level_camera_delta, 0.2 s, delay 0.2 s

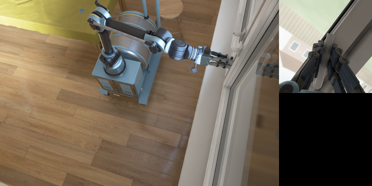R 309 1018 559, 95 21 -21, 11 41 90, 16. Camera 2367, -11 92 38, 99 12 0

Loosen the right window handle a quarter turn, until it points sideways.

R496485480461500511484
